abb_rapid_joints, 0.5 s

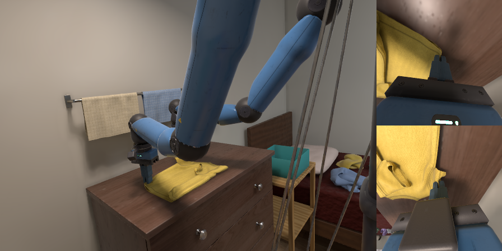R joints -13 31 70 -1 -99 -92, 609 -95 251, 4 -2 -100, 97 25 3, 4. L joints -10 23 77 1 -98 -59, 575 123 222, 3 -3 -100, 94 35 2, 3. Torso joints 844. Base. Camera -107 534 558, 71 -68 -18, -70 -70 -10
T_ROB_R: MoveAbsJ [-13.4,30.5,69.9,-1.4,-98.6,-91.6], vmax, fine, tool0;
T_ROB_R: g_MoveTo 3.5;
T_ROB_L: MoveAbsJ [-10.1,22.9,76.8,1.2,-97.7,-59.1], vmax, fine, tool0;
T_ROB_L: g_MoveTo 3.2;
Set_torso [843.8];
Set_base [0.0,0.0,0.0];

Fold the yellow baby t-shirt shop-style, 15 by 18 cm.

T_ROB_R: MoveAbsJ [-17.1,21.6,86.1,-7.5,-101.1,-79.8], vmax, fine, tool0;
T_ROB_R: g_MoveTo 0.0;
T_ROB_L: MoveAbsJ [-8.3,17.1,85.9,5.4,-95.2,-73.8], vmax, fine, tool0;
T_ROB_L: g_MoveTo 0.3;
Set_base [0.0,0.1,0.0];
